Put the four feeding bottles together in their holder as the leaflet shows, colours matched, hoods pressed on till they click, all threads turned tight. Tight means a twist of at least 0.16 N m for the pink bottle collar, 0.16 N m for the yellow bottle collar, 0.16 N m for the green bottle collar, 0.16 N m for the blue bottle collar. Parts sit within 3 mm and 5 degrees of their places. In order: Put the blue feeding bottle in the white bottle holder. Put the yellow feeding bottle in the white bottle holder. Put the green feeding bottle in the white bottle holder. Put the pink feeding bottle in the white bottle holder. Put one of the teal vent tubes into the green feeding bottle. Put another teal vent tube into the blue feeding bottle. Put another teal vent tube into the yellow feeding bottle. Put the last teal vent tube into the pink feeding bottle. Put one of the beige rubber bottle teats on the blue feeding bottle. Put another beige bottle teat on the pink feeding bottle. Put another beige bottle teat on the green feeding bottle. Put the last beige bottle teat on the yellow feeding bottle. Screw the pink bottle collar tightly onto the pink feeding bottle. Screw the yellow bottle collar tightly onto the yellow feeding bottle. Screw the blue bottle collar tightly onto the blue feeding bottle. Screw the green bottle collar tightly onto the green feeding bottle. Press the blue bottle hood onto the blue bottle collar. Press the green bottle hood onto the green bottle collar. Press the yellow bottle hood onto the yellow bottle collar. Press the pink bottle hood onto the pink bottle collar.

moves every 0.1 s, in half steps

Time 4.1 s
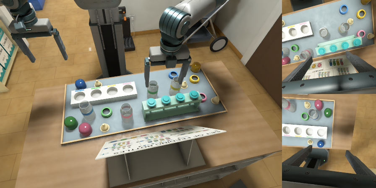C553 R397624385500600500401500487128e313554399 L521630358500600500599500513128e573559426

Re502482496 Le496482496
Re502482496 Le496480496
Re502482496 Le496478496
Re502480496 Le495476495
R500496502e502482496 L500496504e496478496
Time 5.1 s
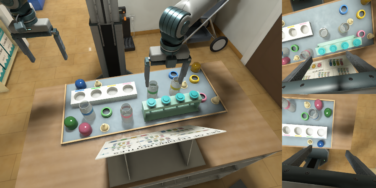C553 R397623385500600500401500487128e313548398 L522630358500600500599500513128e573551426

hold
hold
R521494541517510492500 L458492513506488517500
R547486582534522482500 L412486526514476538500
R581468634560540471500e500522500 L352468539525458561500
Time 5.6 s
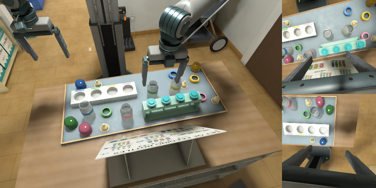C553 R400623390504600508400505492128e314549398 L516629359492600503598508519128e572552426

R606442663580556467500e500528500 L314444543533442578500e496542500
R627404672599570465500e504534500 L292406536546428590500
R638368661608578468500e502538502 L290374520555420595500
R640340629614582475500e500540504 L311344494563416596500
R636324593617582482500e500536504 L339330469570414593500
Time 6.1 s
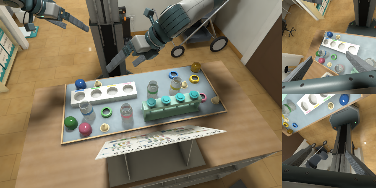C553 R425603423541572556413513548128e314554398 L475611365432573511557543570128e572561426

R630318545618580490500 L378324441576416588500
R620320506619580496500 L411328421581418584500
R609334464619578502500 L445342399585420579500
R598354433616576506500e495520505 L473358384586422575500
R586380405614572509500e496512504 L503384375588426571500
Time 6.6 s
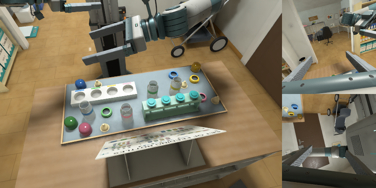C553 R450567424579519559453456577128e314559399 L456576347403522486486502599128e571568427

R574408386611570513500 L525408370587428567500
R559440372609566517500 L547442371589430563500
R546468364606564521500 L561468374588432557500
R532498365602562524500 L572500386588436553500
R519524369599560528500 L576524398587438548500
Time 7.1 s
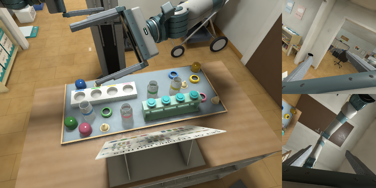C553 R463555398598499520492406532128e313556399 L465565320416503446458432561128e572563427

R504550380595558529500 L579550415585440544500
R493572392591556533500 L581568431584442538500
R481590407585554534500 L580586451583444532500
R471602424580552538500 L578598471581446528500
R458612443576548541500 L573608493580448521500
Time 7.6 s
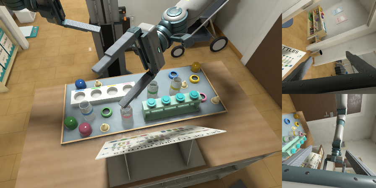C553 R462570375597520486514408465128e314541398 L481579306440524424472404492128e571542424

R448618460570546542500 L569612510579452517500
R436620478565542546500 L565612528577456513500
R432614492559538545500 L560606541572460508500
R441584501542530537500e551400498 L546580540554470502500
R459554505525520525500e538432498 L530548532536480498500
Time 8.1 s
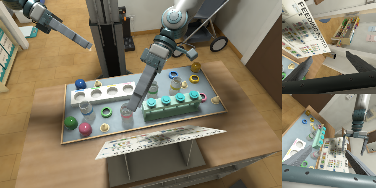C553 R450595369579556478520440422128e322518398 L494603311459558430493421438128e559517420

R473530507514510518500e528456499 L518528522523488497500e452456482
R481522508511506513500e528460499 L510520519516492498500e467476488
R483520508511506511500 L510522519514492498500e479488491
R483522508511506511500 L512520520514494500500e483492492
R483520508511506511500 L510520521514494500500e487496492
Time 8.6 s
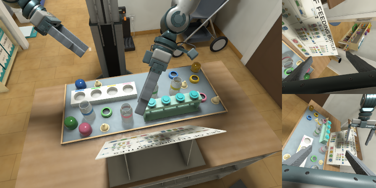C553 R445601370572566478521450416128e326510398 L498608315465568436497431428128e554511419

R481520508511506511500 L510520521514494500500e489498493
R481520508509506511500 L507522523514492500500e487498492
R475526511511508513500 L509524529518492498500e497508494
R462534516516510520500 L515534542525488497500e520528502
R447544522521514527500e560438503 L520542557533488496500e536544506
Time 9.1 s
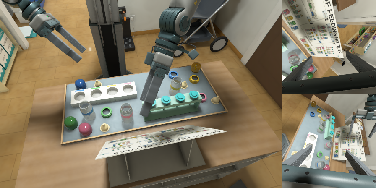C553 R440606372564574481520460411128e332503398 L500613319469576443501440420128e554511418

R439548523523516531500e548454502 L528548566537486494500e543556509
R424554529524516539500e526480499 L537552581543484493500e541560509
R407556537527516545500e508498497 L541554593548482487500e539562509
R388554545526516551500e491516495 L548552606552482482500e535562508
R380548548526514553500e475536493 L553544611553484478500e530562505
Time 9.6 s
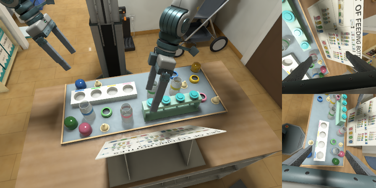C553 R423617377538592489517482403128e335498399 L508625336480592467509468406128e563522421

R378536544520512553500e469544490 L558532609551488476500e518550504
R383526537516508550500e473542491 L561522602545490475500e510538501
R400514529511506544500e481536492 L552512585537494478500e506528499
R421508519508504535500e485532492 L545506566528496481500e500520496
R452502513505502523500e493524493 L527500541518498488500
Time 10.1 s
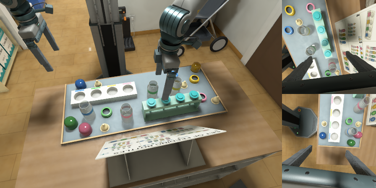C553 R400623384506600499514498401128e329505398 L520630355497600496513496401128e567529423

R475500505e499516494 L514498520509498493500
hold
hold
hold
hold
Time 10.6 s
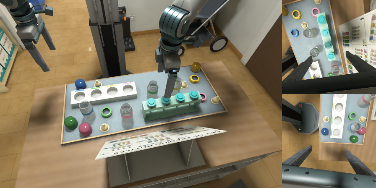C553 R397623385500600500513500401128e328507398 L522630358500600500513500401128e567529422

hold
R500498504 L500498504
hold
hold
R500498504 L500496504
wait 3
R520504482498494500500e508530483 L515506524
R543512461498486500500e518560466 L535514548
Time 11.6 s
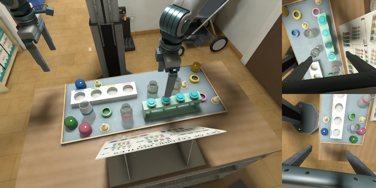C553 R398623384501600500515500401128e328508398 L523630360500600500513500401128e568529423

R570524434500478502500e533598445 L559528581
R588532416500474502500e562596439 L575538599500500500460e583540580
R598540407500472500500e588582438 L584548611500500500460
R602546403498470500460e603562444 L582556610500500500460
R600554405498470498460e611560451 L575566601500500500487e568560589
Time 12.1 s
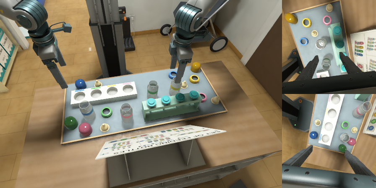C553 R417631365499600501534501406108e341525386 L539640380500600499513499401076e584535440

R593564408498470498460 L560572586e552564575
R582580417498474498484 L539574559502500500500e528558539
R568590432496478498500 L519566530
R544590455496486500500 L503544510
R519580476496492500500 L498522504
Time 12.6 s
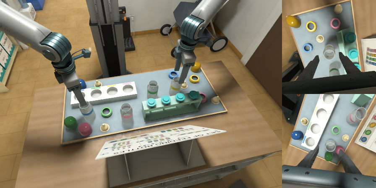C553 R433649350499600501549501413076e362540379 L546654389500600500513500401076e590545450

R505550493
R498522500
hold
hold
R498500502
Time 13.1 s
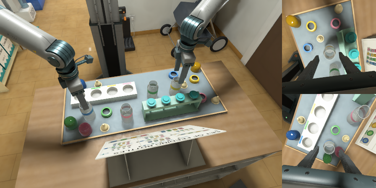C553 R433653350500600500550500413076e364544378 L546654390500600500513500401076e591545450

hold
hold
R496498502 L496496502
R494498501 L496496502
hold
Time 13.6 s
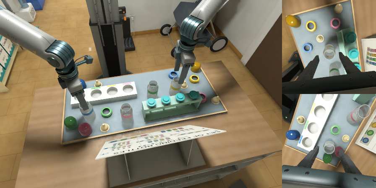C553 R433654350500600500550500413076e364544378 L545654389500600500513500401076e590545450

hold
hold
R498528500
R500556500
R500586500
R500592500e524570501
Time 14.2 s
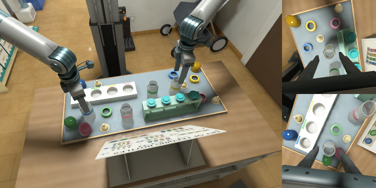C553 R433661349500600500550500413076e365550378 L545654389500600500513500401076e590545450

R498586502e522564503
R498568502e522546503
R498540504e516528502
R498518504e510514501
Re500510502
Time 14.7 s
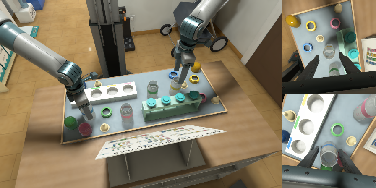C553 R433675349500600500550500413076e369559378 L545654389500600500513500401076e590545450

R498498502500500500460
R498498502500500500460
R498498502500500500460
R498498502498500498490
R498498502498500498490
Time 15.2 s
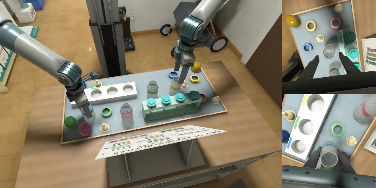C553 R433675349500600500550500413056e369559378 L545654389500600500513500401076e590545450

R498498502500500500490
R498498500500500500500
hold
hold
hold
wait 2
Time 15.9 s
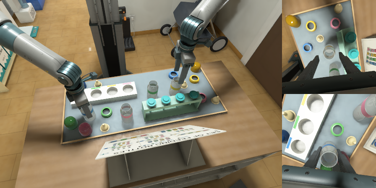C553 R433675349500600500550500413056e368559378 L545654389500600500513500401076e590545450

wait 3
R500496504
hold
hold
R498498502
hold
R498494502
R496470504
R493442511
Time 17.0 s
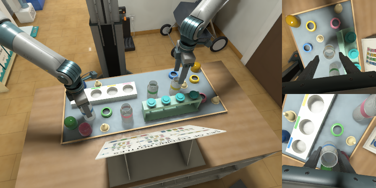C553 R433673349500600500550500413056e368559378 L545654389500600500513500401076e590545450

R478420532e462440500
R461416560500502500500e447426502
R439430588
R427448608502504500500
R424470612504504500500
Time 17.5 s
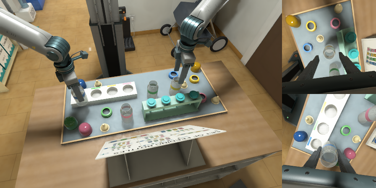C553 R423658364500600499549499413056e355544380 L545654389500600500513500401076e590546450

R432488603504504500500e419506521
R451508571e442530515 L498498502
R471526541502502500500
R488526517
hold
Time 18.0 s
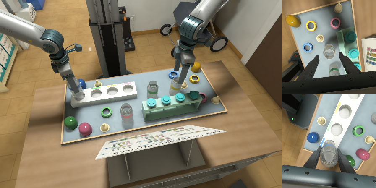C553 R415661375500600500547500412056e344548383 L545654389500600500513500401076e590546450

hold
hold
hold
R498516500 L498526502
R498534498 L498556500
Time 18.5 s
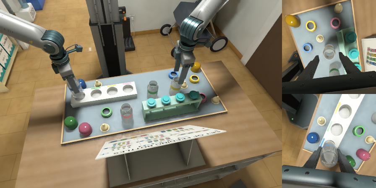C553 R415662375500600500547500412056e344548383 L545656390500600500513500401076e590546450

R498548498 L498586500
R498548500 L500594500
R498546502 L498586502e479542469
R498542504 L498568504
R498528504 L498538502
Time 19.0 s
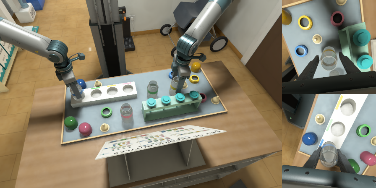C553 R415673375500600500547500412056e345556382 L545674389500600500513500401076e587555444

L498516502
hold
R500500502500500500516 L498498502498500500460
L500498502500500500460
L500498502500500500460
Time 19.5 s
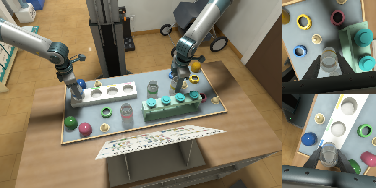C553 R415674375500600500547500412057e346557382 L545675389500600500513500401056e586556444

L500498502500500500490
R498498502 L498498502500500500490
L498498502500500500490
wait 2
R498462502e500470498 L498466502
R498422500 L494430501
R497374494 L484388500
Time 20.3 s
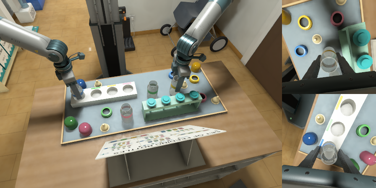C553 R415669375500600500547500412072e345553382 L545671389500600500513500401056e587553445

R494352483500500500504 L470366502
R486352450e470408513 L443360501
R478370417e482418512 L416370498
R474406398e489448509 L386398495e462450443
R475440402e498474504 L364428492502502498500e441462417
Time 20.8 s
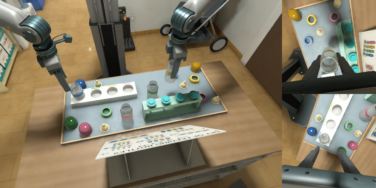C553 R413641363500600500547500412072e339535385 L533644389500600499513499401056e587542444

R483470436 L350460492e427476401
L342484493500502500500e414492393
L341506495e404506392
L343522496e396522395
L345534496500502502500e385532398
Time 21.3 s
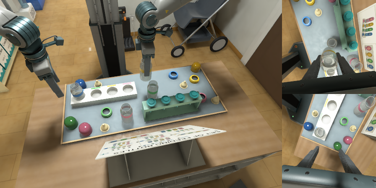C553 R411637355500600500547500412076e339533385 L500641387501600500513500401056e569539422

R498498502 L348544494e380544405
L350550492e377546413
Re502504498 L354558495e374554423
L366556494
L384556496498502502500
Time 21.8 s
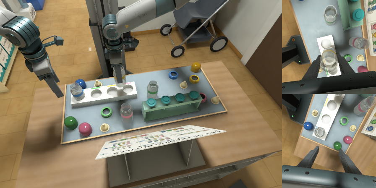C553 R410637354500600500547500412076e339533385 L468652385501600501512501401056e543549404

L420550499
L456546501
L486530500
hold
hold
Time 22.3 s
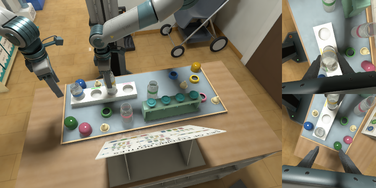C553 R410637355500600500547500412076e339533385 L458661384500600500511500401056e533556400

hold
hold
hold
hold
R504498502 L502498502
L504498502
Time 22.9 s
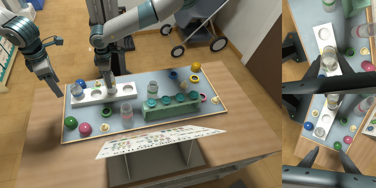C553 R410637355500600500547500412076e339533385 L458661384500600500511500401056e533556400

hold
hold
hold
hold
L500516502
R502498502 L500534504
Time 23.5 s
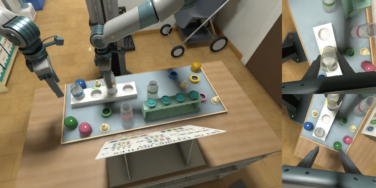C553 R411637355500600500547500412076e339534385 L458661384500600500511500401056e533557400

L500548504
L500548502e490532501
L502546502e488530501
L502542502498500500516e488528501
L502530504
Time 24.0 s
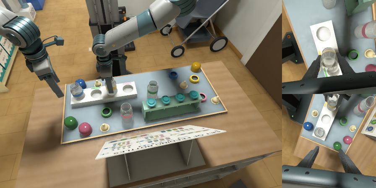C553 R411637354500600500547500412076e340533385 L458672384500600500511500401058e531563401

hold
hold
hold
hold
hold
L502470502
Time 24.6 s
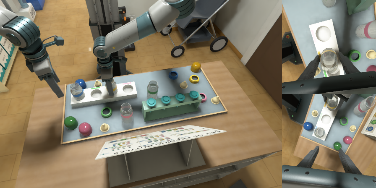C553 R411637355500600500547500412076e340533385 L458674384500600500511499401072e531565401

L502436502
L502398500
L508378503e524420501
L530382502e539416509
L558396501e560424521
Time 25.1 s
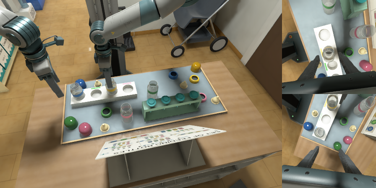C553 R411637354500600500547500412076e340533385 L459654384500600499511499401072e535552401

Re504508498 L597428499e588446539
L625452499502500500504e606464555
L645478499e613480566
L651496500e614492574
L651510498e604498575
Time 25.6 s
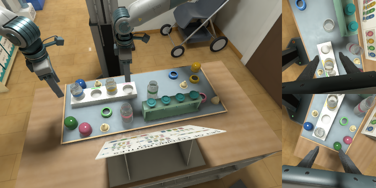C553 R411637355500600500547500412076e339534385 L485645383500600500511500401076e557543413

L647520497e594508575
L635524498e577510567
L615526499
L577528499
L542534503
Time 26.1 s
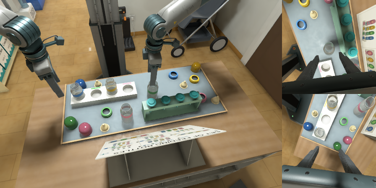C553 R411637355500600500547500412076e340533385 L512650382499600500511500401076e574545427

L516528502
hold
hold
hold
R500498504
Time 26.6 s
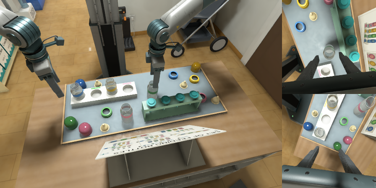C553 R411637355500600500547500412076e340533385 L514654382500600500511500401076e575547428

hold
hold
L498498502
L496498502
R498498504
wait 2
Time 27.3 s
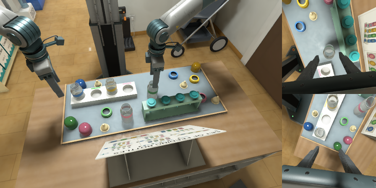C553 R411637355500600500547500412076e339533385 L514654382500600500511500401076e575547428

R498498502
hold
L500514502
L500540502
L500570502
L500590500e478554481
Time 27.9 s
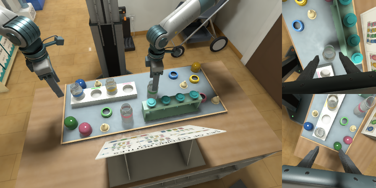C553 R411637355500600500547500412076e339533385 L514661382500600500511500401076e574550427

L500590502e476554481
L500578500e478546483
L500554502
L500528502
hold
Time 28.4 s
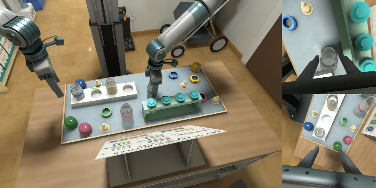C553 R411637355500600500547500412076e339534385 L514675382500600500511500401076e570559424

hold
L498498502500500500460
L498498502500500500460
L498498502500500500460
L500498502500500500490
L500498502500500500490
L500498502500500500490
hold
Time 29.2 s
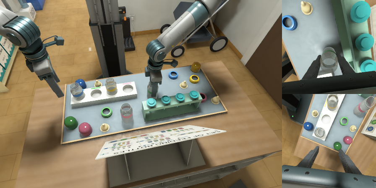C553 R411637355500600500547500412076e339534385 L514675382500600500511500401057e570559424

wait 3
L494468503
L484436502
L456400501
L426386499e475438471
L395386500e451440452
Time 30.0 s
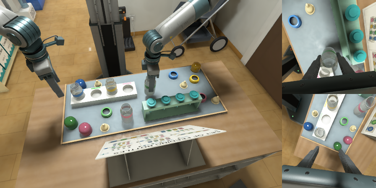C553 R411637355500600500547500412076e339534385 L508662382500600500511500401057e570552423

Re504502498 L375394497500502500500e431444439
L363408498e417454434
L355418497e401462430
L349430496500502500500e388470428
L345446498e379478431
